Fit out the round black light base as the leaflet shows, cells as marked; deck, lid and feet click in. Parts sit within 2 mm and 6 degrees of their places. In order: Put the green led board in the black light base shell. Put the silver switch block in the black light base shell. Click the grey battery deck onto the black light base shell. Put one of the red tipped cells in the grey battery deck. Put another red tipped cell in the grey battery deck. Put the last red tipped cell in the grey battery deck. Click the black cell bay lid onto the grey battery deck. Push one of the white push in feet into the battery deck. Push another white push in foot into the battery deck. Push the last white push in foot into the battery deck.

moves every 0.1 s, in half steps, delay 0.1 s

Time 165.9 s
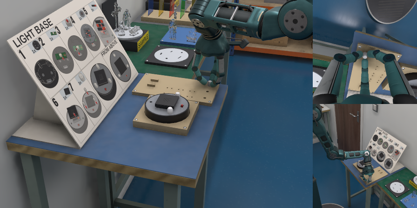C531 R539641526500600500447500415014t500486652i513508653m486508653e581572470

Rt500499500i499500500m504497500
Rt500502499i497498498m502499499
Rt500504497i494497496m504498497
R500496500t500505498
R500484500i495497498
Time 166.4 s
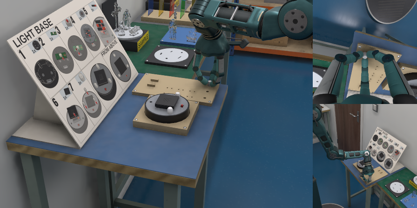C531 R539641526500600500447500415010t500487652i512507653m488507653e581572470

R497470497
R492456492
R476448479500502500500
R455448462500506498500
R435456447498508499500
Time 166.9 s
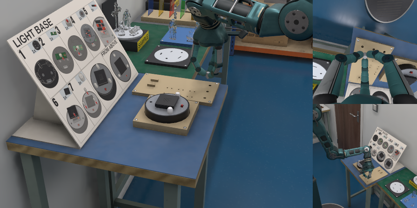C531 R536631523500600500446500416010t500487652i512507653m488507652e581573469

R422466437498508499500
R417478433500508498500
R414486431499508496500
R416492429497508497500
R418496430498508499500
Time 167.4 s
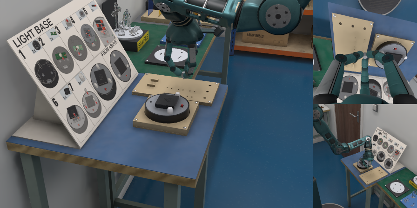C531 R516625506503600500440501420010t500487652i512507653m488507652e568569469

R423502435500508498500
R432508443500508498500
R442512453498506500500
R453516462498504500500
R468518473
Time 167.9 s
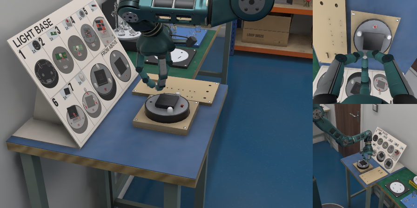C531 R499626492504600499435502424010t500487652i512507653m488507652e550560466

R481518484500502500500
R492514492
hold
hold
hold
hold
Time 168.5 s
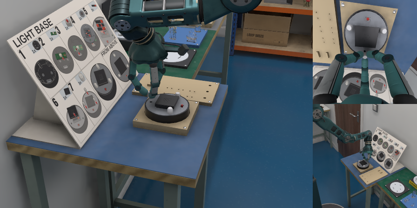C531 R495630488504600499435502424010t500487652i512507653m488507652e544555465

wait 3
R500504500
R500506502
R500510502498502500500
R500512500
R498512500500500500500
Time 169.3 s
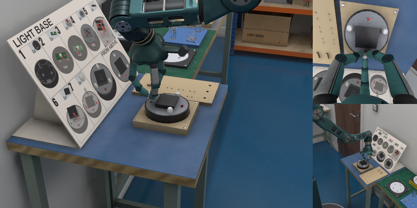C531 R495631489504600499434502425010t500487652i512507653m488507652e544555466

R500510500i495496497
R500508500
R500506500
hold
hold
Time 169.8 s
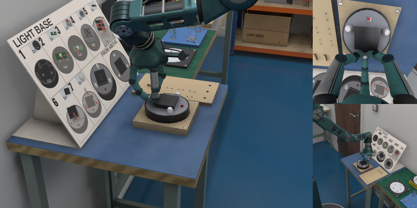C531 R495633489504600499434502425010t500487652i512507653m488507652e543554466

hold
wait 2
Rt500502499i498498498m502499499
Rt500501500i499500500m501500500
Rt500499500i501500500m499501500
Rt500498500i501501500m498501500
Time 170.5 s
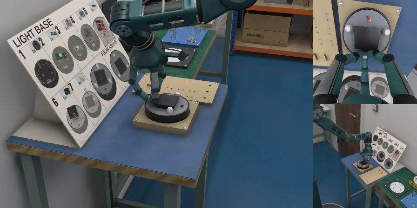C531 R495633489504600499434502425011t500487653i512507653m488507652e542554466

Rt500497500i502501500m498501500
Rm498501500
hold
hold
hold
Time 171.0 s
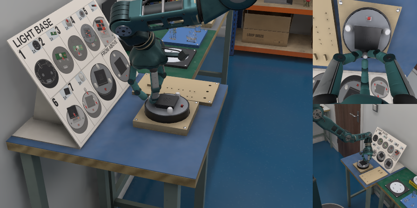C531 R495633489504600499434502425017t500484653i515508653m485508652e542554466

R500496500i500500499
R500490498
R501486498501500504500
R501484498501500506500
R502486500501500506500
R500490500501500504500
